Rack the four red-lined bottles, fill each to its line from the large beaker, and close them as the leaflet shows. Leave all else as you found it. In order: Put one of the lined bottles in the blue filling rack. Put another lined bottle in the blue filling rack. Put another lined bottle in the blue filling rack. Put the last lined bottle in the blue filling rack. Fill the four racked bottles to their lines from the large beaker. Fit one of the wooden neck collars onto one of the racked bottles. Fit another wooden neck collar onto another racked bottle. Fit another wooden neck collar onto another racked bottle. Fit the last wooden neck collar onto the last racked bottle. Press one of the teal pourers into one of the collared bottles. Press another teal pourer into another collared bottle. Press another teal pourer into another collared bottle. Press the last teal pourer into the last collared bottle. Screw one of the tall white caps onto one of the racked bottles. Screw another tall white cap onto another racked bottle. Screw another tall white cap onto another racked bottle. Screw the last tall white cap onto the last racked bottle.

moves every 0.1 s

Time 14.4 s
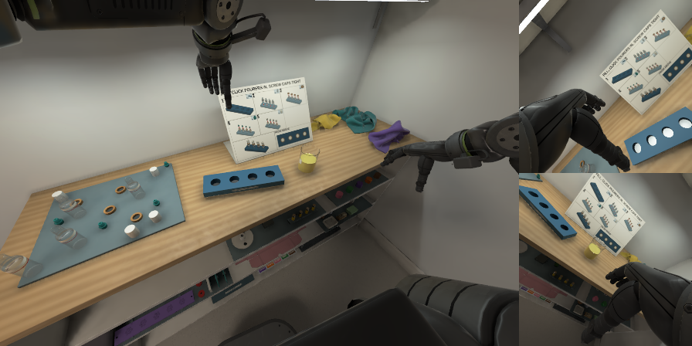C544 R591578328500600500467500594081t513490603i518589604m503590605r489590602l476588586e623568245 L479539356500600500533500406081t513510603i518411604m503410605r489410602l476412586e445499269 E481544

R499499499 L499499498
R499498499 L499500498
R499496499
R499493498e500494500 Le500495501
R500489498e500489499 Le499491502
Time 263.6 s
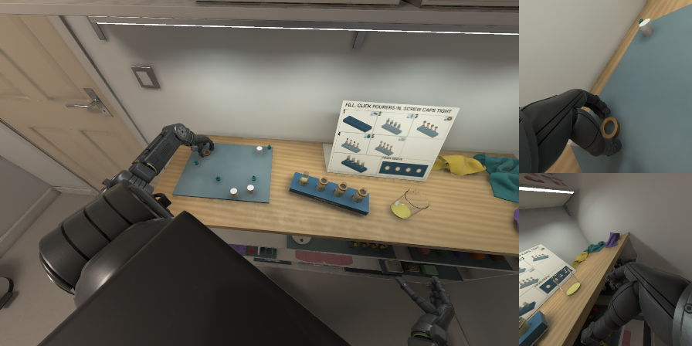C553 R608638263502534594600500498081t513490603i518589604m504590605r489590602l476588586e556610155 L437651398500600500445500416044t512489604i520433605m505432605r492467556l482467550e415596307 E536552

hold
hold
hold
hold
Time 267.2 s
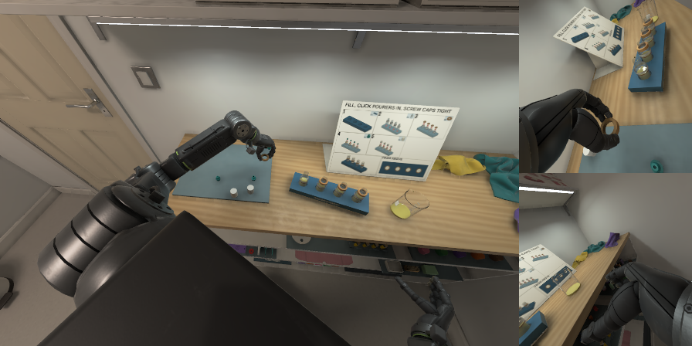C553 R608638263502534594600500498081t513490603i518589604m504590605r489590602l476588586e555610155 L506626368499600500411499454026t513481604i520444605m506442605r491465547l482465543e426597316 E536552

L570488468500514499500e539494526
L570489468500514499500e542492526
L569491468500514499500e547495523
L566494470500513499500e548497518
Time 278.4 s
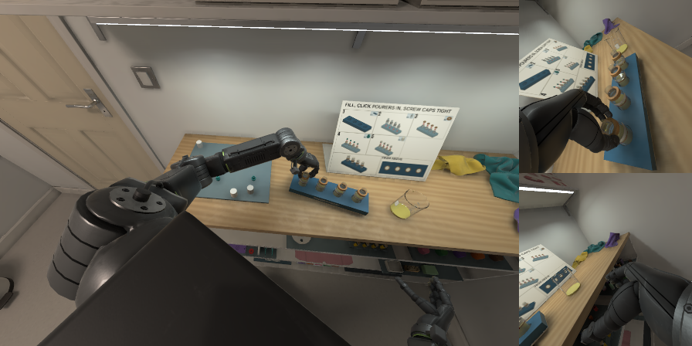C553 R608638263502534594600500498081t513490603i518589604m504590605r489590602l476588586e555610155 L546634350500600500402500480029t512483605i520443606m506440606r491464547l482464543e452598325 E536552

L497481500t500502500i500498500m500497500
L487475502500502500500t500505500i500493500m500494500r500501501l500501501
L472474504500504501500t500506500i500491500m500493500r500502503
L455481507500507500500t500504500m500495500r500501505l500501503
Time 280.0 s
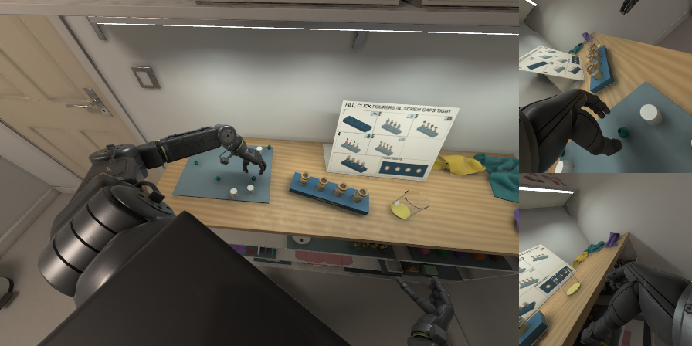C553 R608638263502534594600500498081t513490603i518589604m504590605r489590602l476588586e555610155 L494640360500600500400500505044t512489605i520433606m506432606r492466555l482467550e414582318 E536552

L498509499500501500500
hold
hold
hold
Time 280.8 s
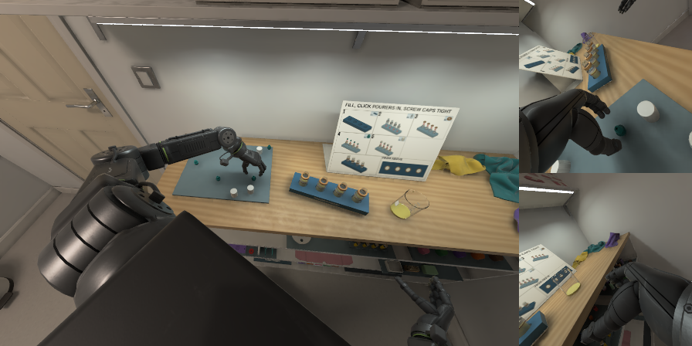C553 R608638263502534594600500498081t513490603i518589604m504590605r489590602l476588586e555610155 L494641360500600500400500506044t512489605i520433606m506432606r492466555l482467550e415583318 E536552

hold
hold
hold
hold
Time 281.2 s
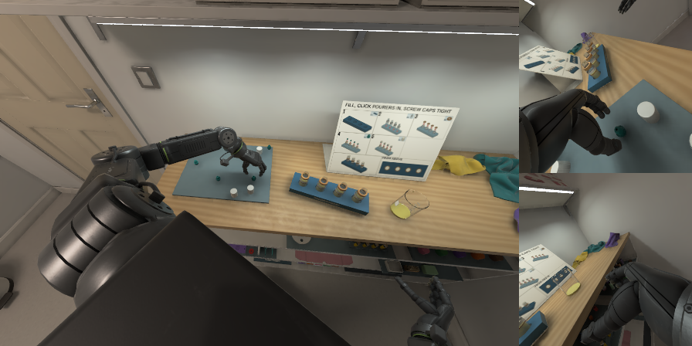C553 R608638263502534594600500498081t513490603i518589604m504590605r489590602l476588586e555610155 L494641359500600500400500506044t512489605i520433606m506432606r492466555l482467550e415583318 E536552

hold
hold
hold
hold
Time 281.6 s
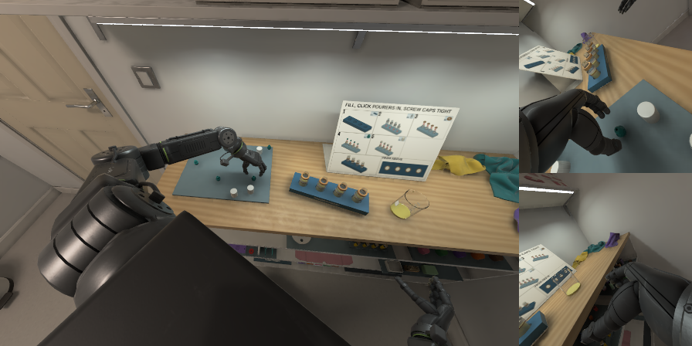C553 R608638263502534594600500498081t513490603i518589604m504590605r489590602l476588586e555610155 L494641359500600500400500506044t512489605i520433606m506432606r492466555l482467550e415583318 E536552

hold
hold
hold
hold
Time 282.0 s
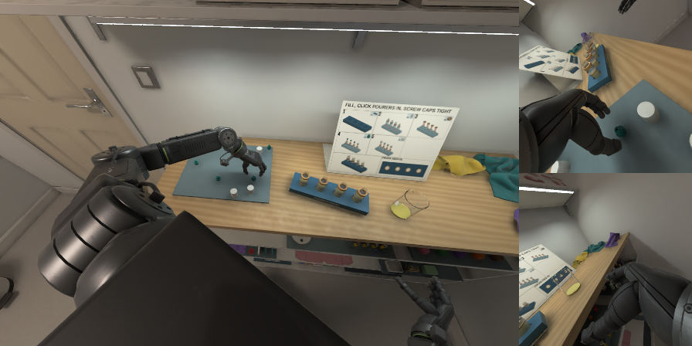C553 R608638263502534594600500498081t513490603i518589604m504590605r489590602l476588586e555610155 L494641359500600500400500506044t512489605i520433606m506432606r492466555l482467550e415583318 E536552

hold
hold
hold
hold
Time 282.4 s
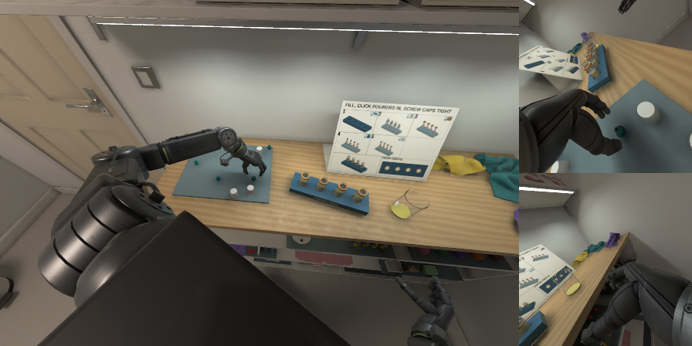C553 R608638263502534594600500498081t513490603i518589604m504590605r489590602l476588586e555610155 L494641359500600500400500506044t512489605i520433606m506432606r492466555l482467550e415583318 E536552

hold
hold
hold
hold
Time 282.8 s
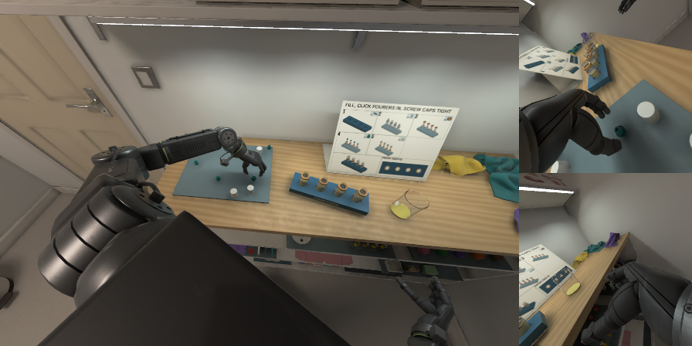C553 R608638263502534594600500498081t513490603i518589604m504590605r489590602l476588586e555610155 L494641359500600500400500506044t512489605i520433606m506432606r492466555l482467550e415583318 E536552

L500505498t501496500i500504500m500505500
L500510498t501495500i500505500m500506500
L500516498t500495500i500505500m500506500
L499518498t500495500i500505500m500505500
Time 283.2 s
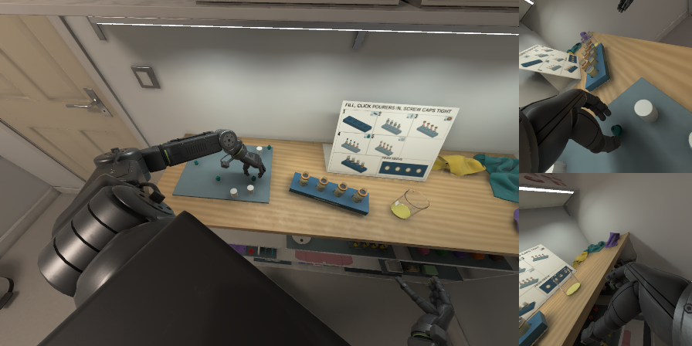C553 R608638263502534594600500498081t513490603i518589604m504590605r489590602l476588586e555610155 L494645359500600500400500506034t513484605i520438606m506438606r492466555l482467550e415584318 E536552

L499515499t500496500
L499510499t500496499i500504499m499503499
L500505499t500498500i500501500m500501500
hold
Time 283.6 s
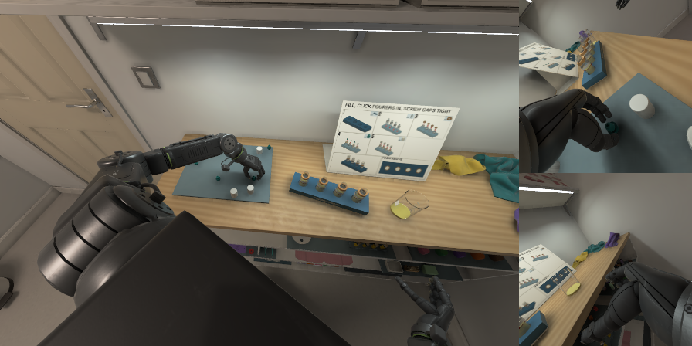C553 R608638263502534594600500498081t513490603i518589604m504590605r489590602l476588586e556610155 L494648359500600500400500506026t513480604i520441605m505441605r492466555l482467550e416586317 E536552

hold
L500500499
hold
hold
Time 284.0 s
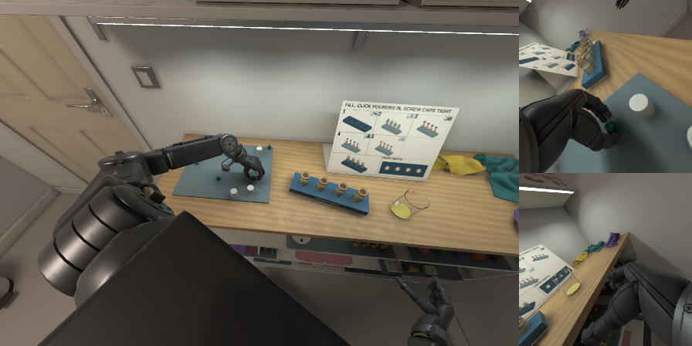C553 R608638263502534594600500498081t513490603i518589604m504590605r489590602l476588586e555610155 L494648359500600500400500506027t513480605i520441606m506441606r492466555l482467550e416586317 E536552

hold
hold
hold
hold
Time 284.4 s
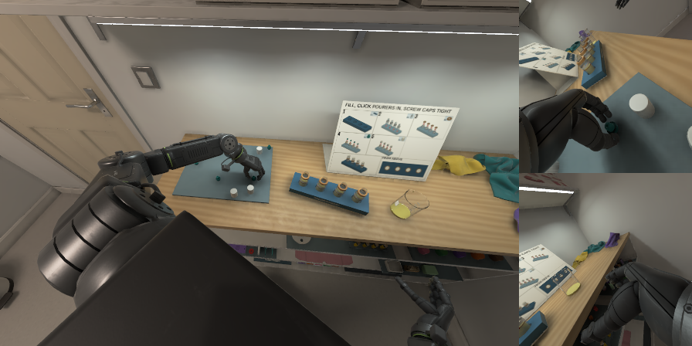C553 R608638263502534594600500498081t513490603i518589604m504590605r489590602l476588586e555610155 L494648359500600500400500506027t513480605i520441606m506441606r492466555l482467550e416586317 E536552

hold
hold
hold
hold
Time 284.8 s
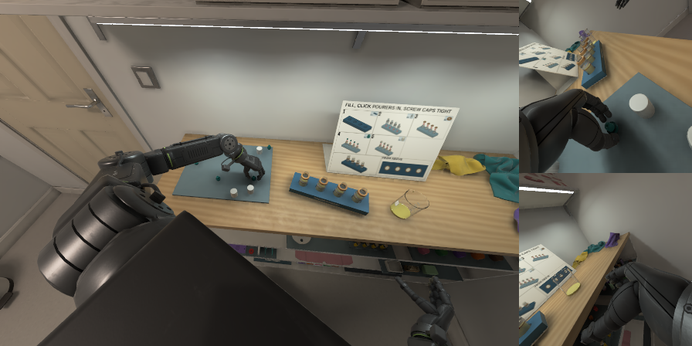C553 R608638263502534594600500498081t513490603i518589604m504590605r489590602l476588586e555610155 L494648359500600500400500506027t513480605i520441606m506441606r492466555l482467550e416586317 E536552

hold
hold
hold
hold
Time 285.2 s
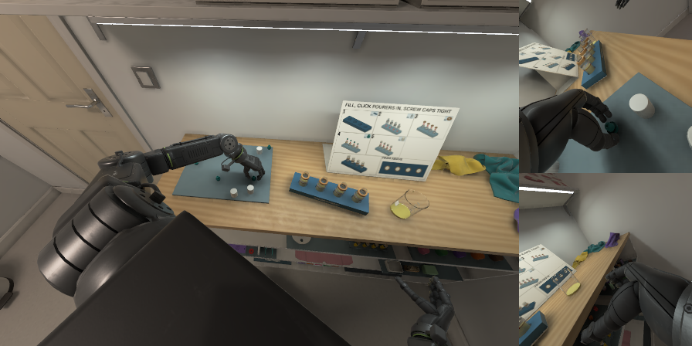C553 R608638263502534594600500498081t513490603i518589604m504590605r489590602l476588586e555610155 L494648359500600500400500506027t513480605i520441606m506441606r492466555l482467550e416586317 E536552

Lt500494500i500506500m500506500
hold
Li500507500m500506500
Lt500495500i500507500m500506500
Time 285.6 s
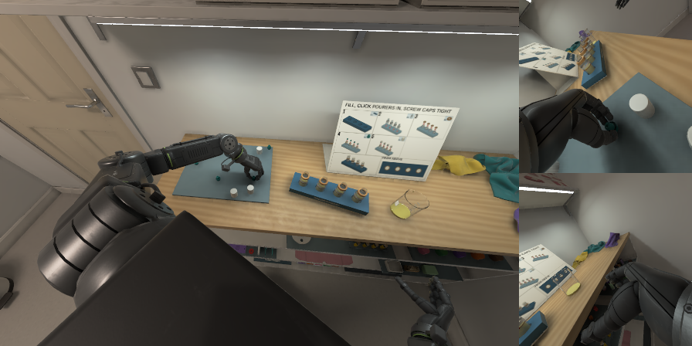C553 R608638263502534594600500498081t513490603i518589604m504590605r489590602l476588586e555610155 L494648359500600500400500506014t513475605i520448606m506448606r492466555l482467550e416586317 E536552

Lt500495500i500507500m500506500
Lt500495499i500507499m500506499
Lt500500499i500508499m500501499
Lt500494498i500502499m499504498l500500499
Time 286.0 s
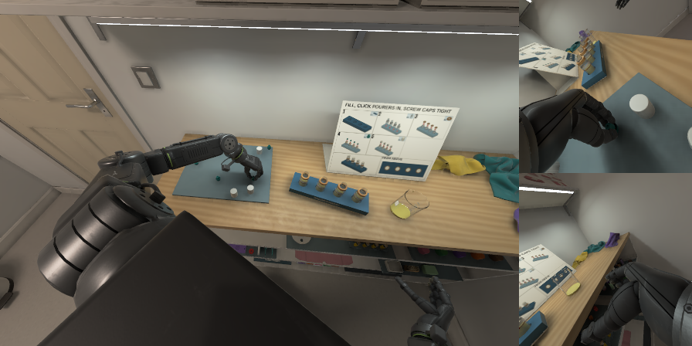C553 R608638263502534594600500498081t513490603i518589604m504590605r489590602l476588586e555610155 L494648359500600500400500506009t513474605i520455606m506451606r492466555l482467550e416586317 E536552

Lt501489497i499502499m499505498r500500498l500500498
Lt501492498i499500499m499504498
L500494499r500500498l501500498
L501485498i500502499r500500498l501500498
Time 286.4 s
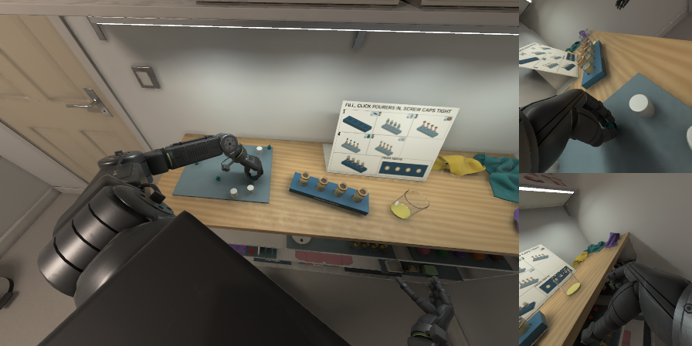C553 R608638263502534594600500498081t513490603i518589604m504590605r489590602l476588586e556610155 L494648359500600500400500506007t513472604i520453606m505450606r492466553l482467548e416586317 E536552

L508473495r500500498
L518463489t500494499m500505498r500500498l500500498
L531460482r500499498
L544463474l500499499
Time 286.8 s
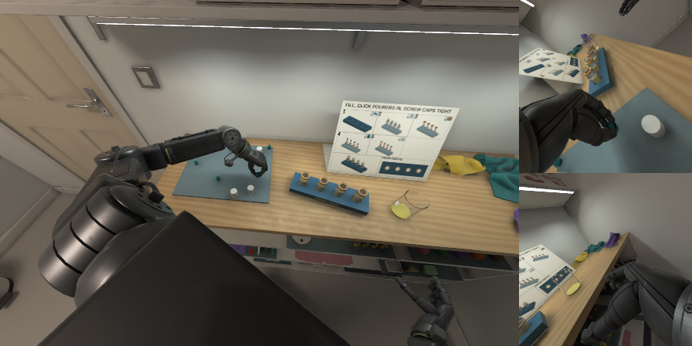C553 R608638263502534594600500498081t513490603i518589604m504590605r489590602l476588586e556610155 L499639357500600500400500506007t513472605i520454605m505450606r492466551l482467546e416584319 E536552

L554469469t500493498i499503499l500499499
L561476465m500506498r500500499
L564481465
L566484465m500504499
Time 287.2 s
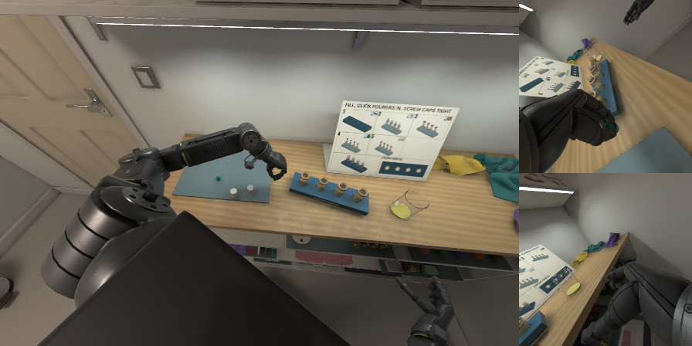C553 R608638263502534594600500498081t513490603i518589604m504590605r489590602l476588586e555610155 L518630346499600500400499506006t513471605i520454605m505452606r492465549l482466545e425588322 E536552

L567486468
L569486470
L570486474
L571486477t500493498i499504499m500504498e568510509
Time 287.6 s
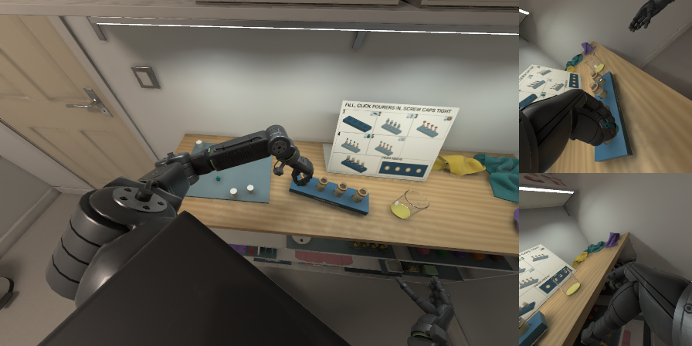C553 R608638263502534594600500498081t513490603i518589604m504590605r489590602l476588586e555610155 L539627337499600500400499506006t513471605i520454605m505452606r492465549l482466545e443596325 E536552

L572486481t500492498e568498512
L573486485r500499499l500500499e569492510
L573487489e571489506
L574487492
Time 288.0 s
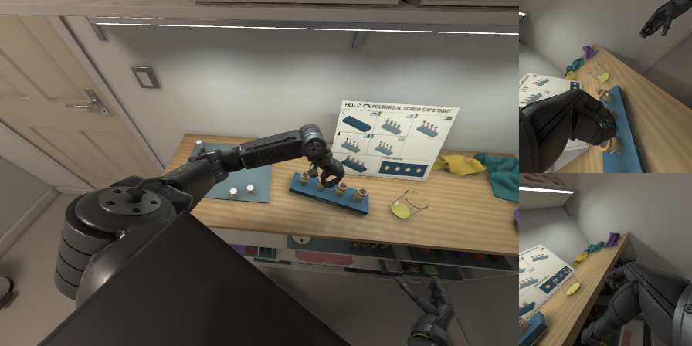C553 R608638263502534594600500498081t513490603i518589604m504590605r489590602l476588586e555610155 L562623333499600500400499506005t513471605i520454606m505452606r492464548l482466544e464595328 E536552

L574488495
L573490496
L568493496e565476490
L560498497e557476489
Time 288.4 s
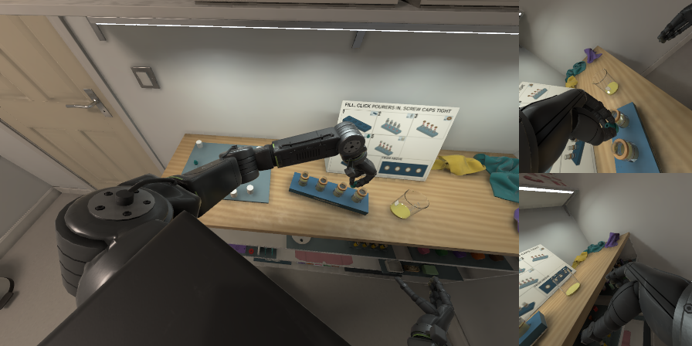C553 R607638263502534594600500498081t513490603i518589604m504590605r489590602l476588586e555610155 L584620332499600499400499506005t513471605i520454606m505452606r492464548l482466544e486590326 E536552

L546503498e544481489
L529510500e529491489
L515511500
L506509501
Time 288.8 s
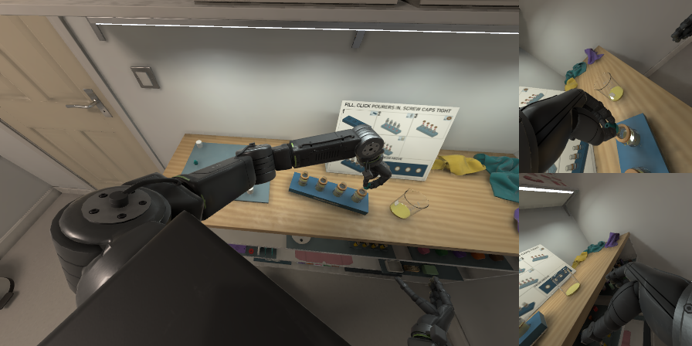C553 R607638263502534594600500498081t513490603i518589604m504590605r489590602l476588586e555610155 L593622331499600500400499506005t513471605i520454606m505452606r492464548l482466544e497585323 E536552

hold
hold
hold
hold
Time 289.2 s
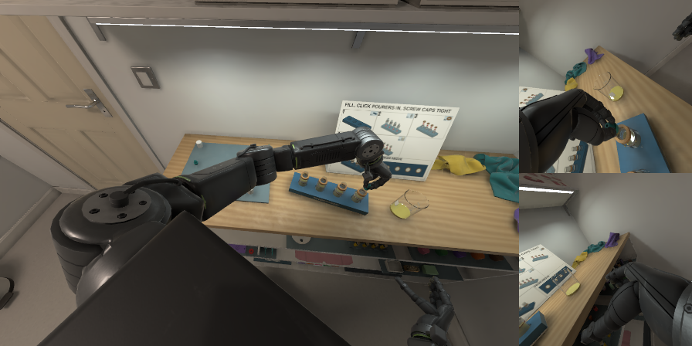C553 R607638263502534594600500498081t513490603i518589604m504590605r489590602l476588586e555610155 L594623331500600500400500506005t513471605i520454606m505452606r492464548l482466544e498586322 E536552

hold
hold
L498499500
L497499501
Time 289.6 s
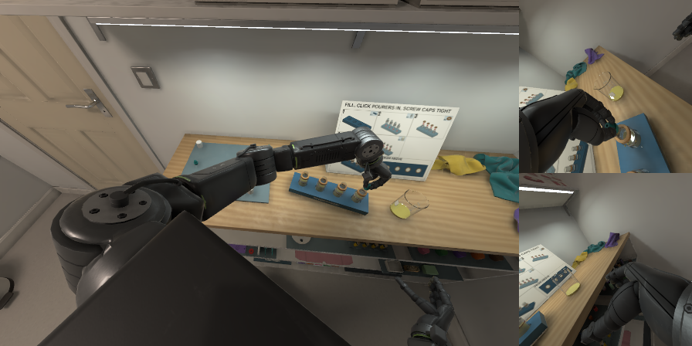C553 R607638263502534594600500498081t513490603i518589604m504590605r489590602l476588586e555610155 L594623332500600500400500506005t513471605i520454606m505452606r492464548l482466544e498586322 E536552

hold
hold
hold
hold
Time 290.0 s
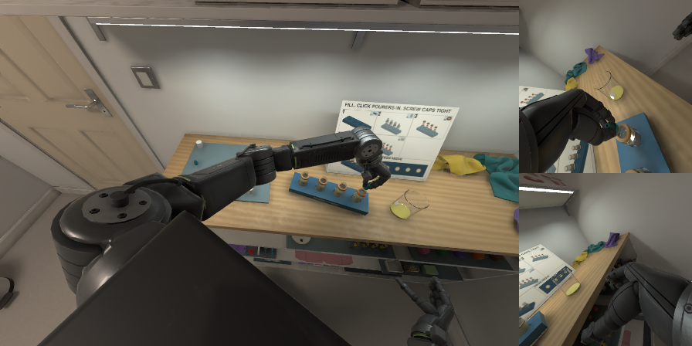C553 R607638263502534594600500498081t513490603i518589604m504590605r489590602l476588586e555610155 L594623332500600500400500506005t513471605i520454606m505452606r492464548l482466544e498586322 E536552

hold
hold
Lt499492497
hold
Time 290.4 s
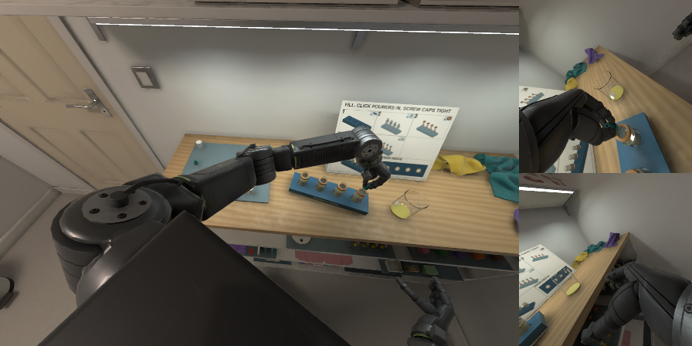C553 R607638263502534594600500498081t513490603i518589604m504590605r489590602l476588586e555610155 L594623332500600500400500506005t513471605i520454606m505452606r492464548l482466544e498586322 E536552

hold
hold
hold
hold
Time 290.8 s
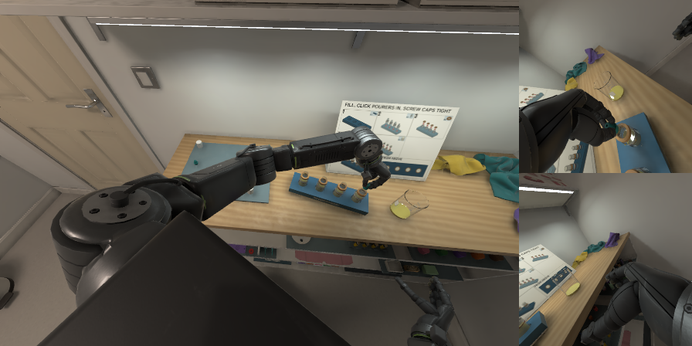C553 R607638263502534594600500498081t513490603i518589604m504590605r489590602l476588586e555610155 L594623332500600500400500506005t512471604i520454606m505452606r492464548l482466544e498586322 E536552

hold
hold
L498500499501500499500
L498502499501500497500
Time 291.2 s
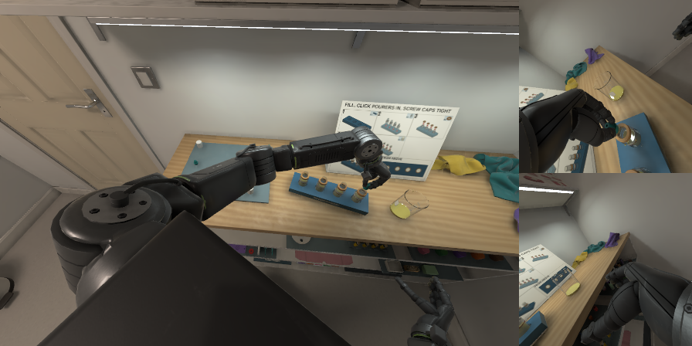C553 R607638263502534594600500498081t513490603i518589604m504590605r489590602l476588586e555610155 L594623332500600500400500506005t512471604i520454606m505452606r492464548l482466544e498586322 E536552

L498504499502500496500
L498505499502500495500
L498505499502500495500
L498505500502500496500
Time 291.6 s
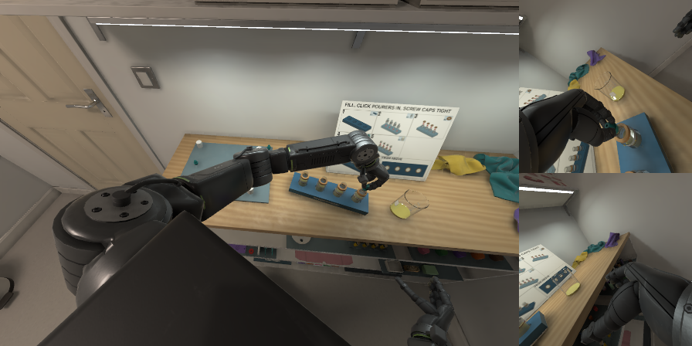C553 R607638263502534594600500498081t513490603i518589604m504590605r489590602l476588586e555610155 L594625332505600502400505506005t512471604i520454606m505452606r492464548l482466544e496588322 E536552

L498506500
L499506499
L499506499
L499505499
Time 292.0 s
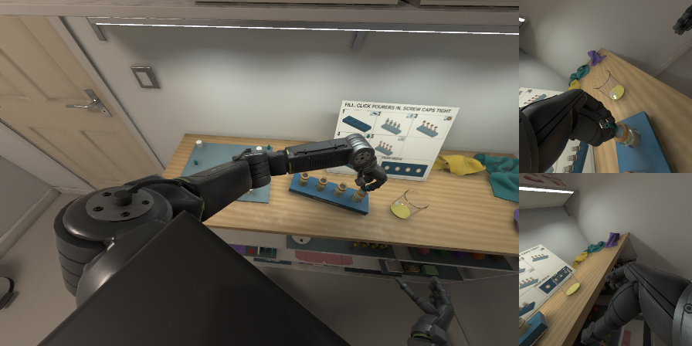C553 R608638263502534594600500498081t513490603i518589604m504590605r489590602l476588586e555610155 L594627332506600503400506506005t512471604i520454606m505452606r492464548l482466544e495589322 E536552

L499505500
L499505500
L498505500
L498507500
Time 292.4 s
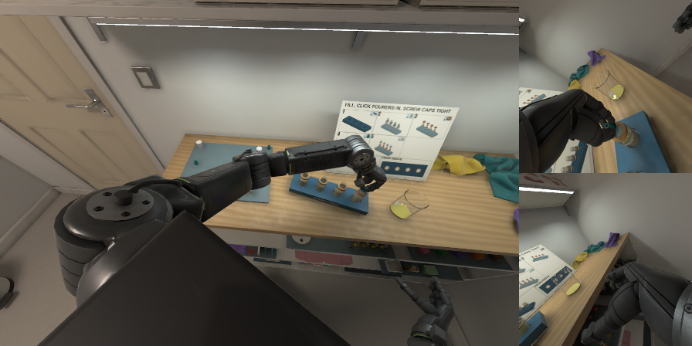C553 R608638263502534594600500498081t513490603i518589604m504590605r489590602l476588586e555610155 L594628332507600504400506506005t512471604i520455605m505452605r492464548l482466544e495590322 E536552

L498508500
L499510500
hold
L498510500
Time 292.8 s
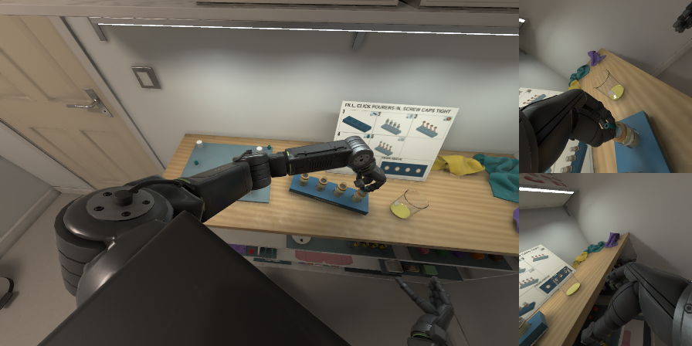C552 R608638264502534594600500498081t513490603i518589604m504590605r489590602l476588586e555610156 L595628332507600504400507506005t512471604i520455605m505452605r492464548l482466544e496590322 E536552

L500500500500500500500t501492498
L499500501
hold
hold
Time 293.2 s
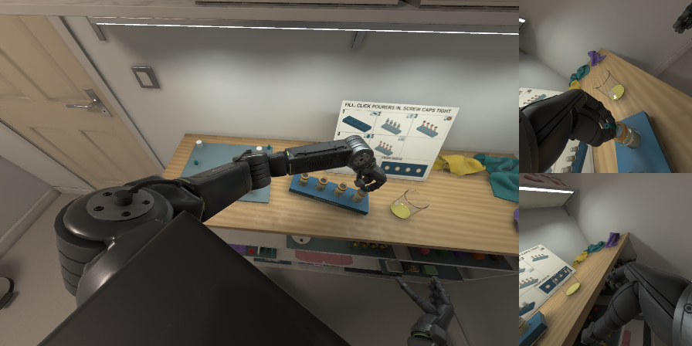C553 R608638264502534594600500498081t513490603i518589604m504590605r489590602l476588586e555610155 L594628332507600504400507506005t512471604i520455605m505452605r492464548l482466544e495590322 E536552

hold
L498501499
hold
hold
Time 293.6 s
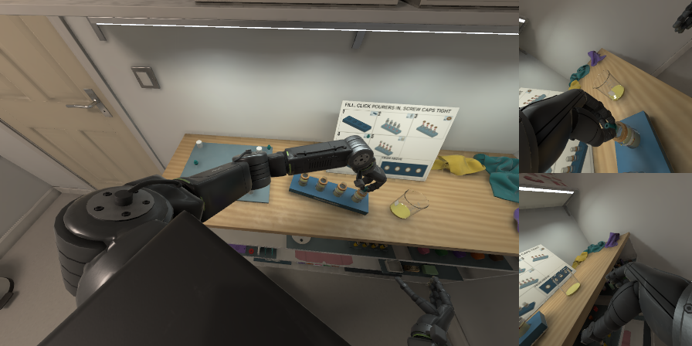C553 R608638263502534594600500498081t513490603i518589604m504590605r489590602l476588586e555610155 L594628332507600504400507506005t512471604i520455605m505452605r492464548l482466544e495590322 E536552

hold
hold
hold
hold
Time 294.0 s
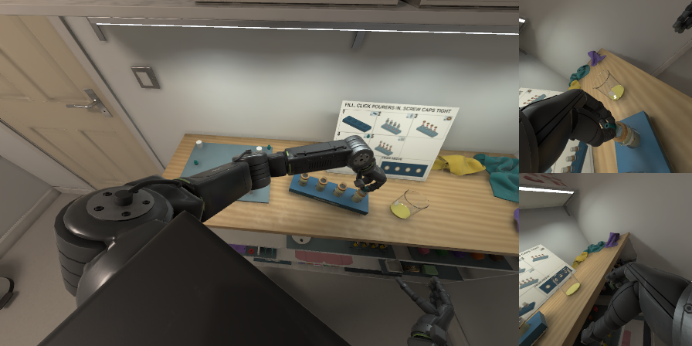C553 R608638263502534594600500498081t513490603i518589604m504590605r489590602l476588586e555610155 L594628332507600504400507506005t512471604i520455605m505452605r492464548l482466544e495590322 E536552

hold
hold
hold
hold
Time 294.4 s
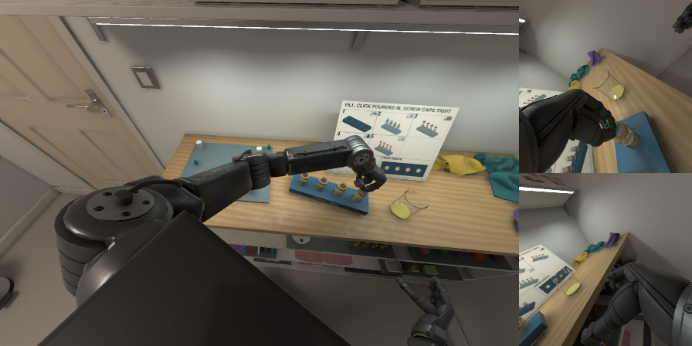C553 R608638263502534594600500498081t513490603i518589604m504590605r489590602l476588586e555610155 L594628332507600504400507506005t512471604i520455605m505452605r492464548l482466544e495590322 E536552

hold
hold
hold
hold
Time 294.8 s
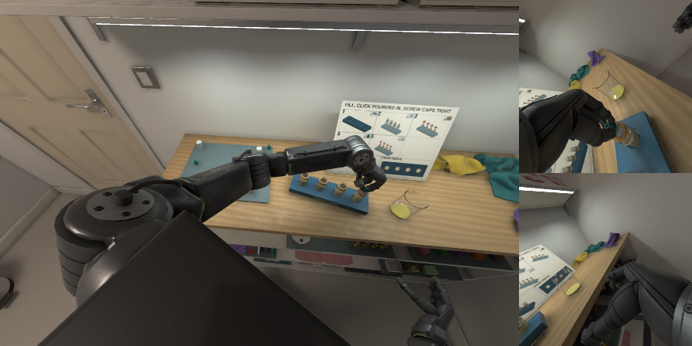C553 R608638263502534594600500498081t513490603i518589604m504590605r489590602l476588586e555610155 L594628332507600504400507506005t512471604i520455605m505452605r492464548l482466544e495590322 E536552

hold
hold
hold
hold
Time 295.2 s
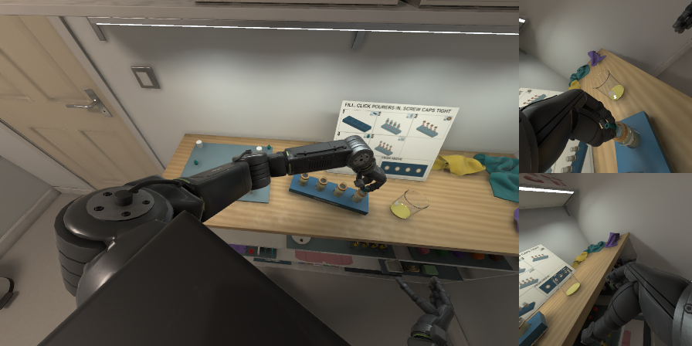C553 R608638263502534594600500498081t513490603i518589604m504590605r489590602l476588586e555610155 L594628332507600504400507506005t512471604i520455605m505452605r492464548l482466544e495590322 E536552

hold
hold
hold
hold
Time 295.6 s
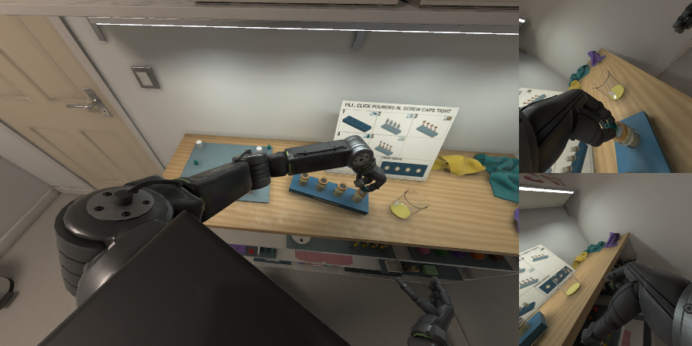C553 R608638263502534594600500498081t513490603i518589604m504590605r489590602l476588586e555610155 L594628332507600504400507506005t512471604i520455605m505452605r492464548l482466544e495590322 E536552

hold
hold
hold
Lm500505498
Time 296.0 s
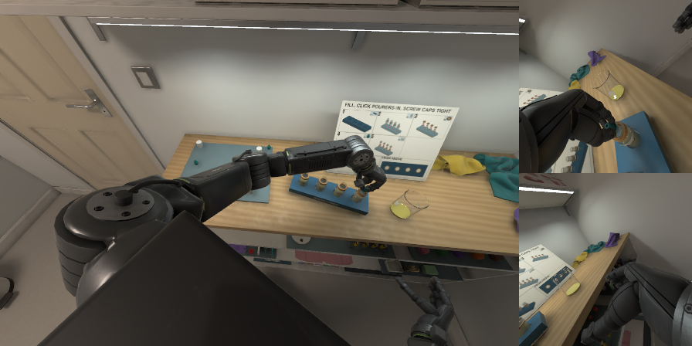C553 R608638263502534594600500498081t513490603i518589604m504590605r489590602l476588586e555610155 L594628332507600504400507506005t512471604i520455605m505452605r492464548l482466544e495590322 E536552

hold
hold
hold
hold
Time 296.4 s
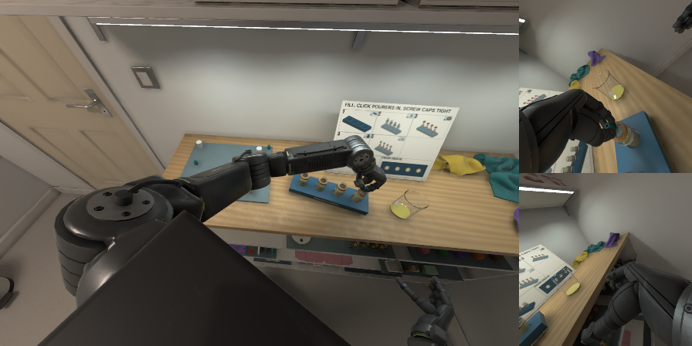C553 R608638263502534594600500498081t513490603i518589604m504590605r489590602l476588586e555610155 L594628332507600504400507506005t512472604i520455605m505453605r492464548l482466544e495590322 E536552

hold
hold
hold
hold
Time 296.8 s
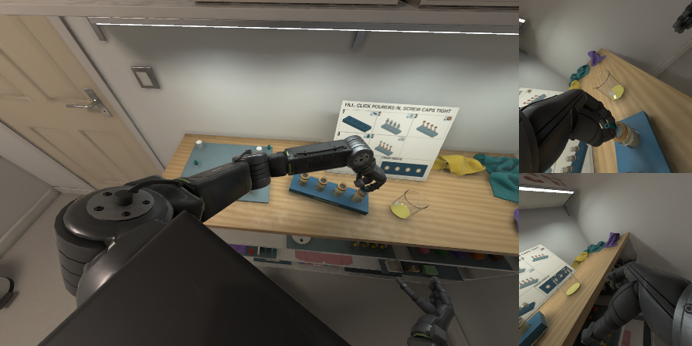C553 R608638263502534594600500498081t513490603i518589604m504590605r489590602l476588586e555610155 L594628332507600504400507506005t512472604i520455605m505453605r492464548l482466544e495590322 E536552

hold
hold
hold
hold
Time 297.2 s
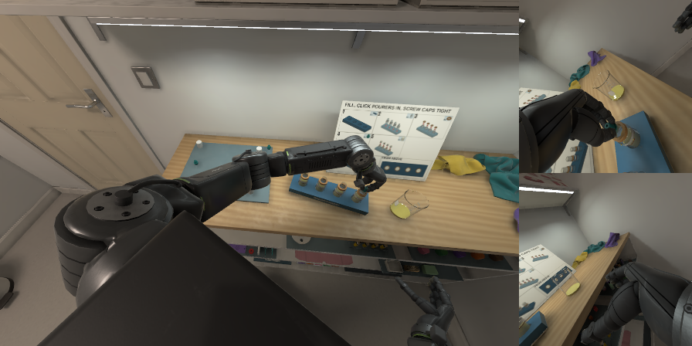C553 R608638263502534594600500498081t513490603i518589604m504590605r489590602l476588586e555610155 L594628332507600504400507506005t512472604i520455605m505453605r492464548l482466544e495590322 E536552

hold
L498500500500499501500t500494498i499502499m500504498
Lt500498500i500501500m500501500
L498498500t500501500i500499500m500499500
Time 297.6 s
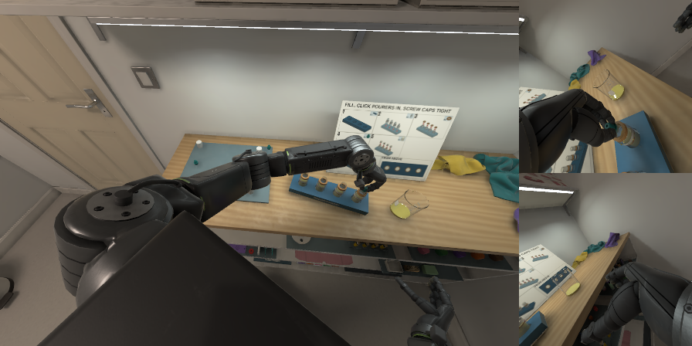C553 R608638263502534594600500498081t513490603i518589604m504590605r489590602l476588586e555610155 L594628332506600504400506506006t512472605i520454606m505452605r492464548l482466544e495590322 E536552

L498496500500500500500t500501500i500499500
L498489500t500502500i500498500m500498500
L495482503500498500500t500502500i500497500m500497500
L484480513499493500500t500505500i500493500m500494500r500500501l500500501
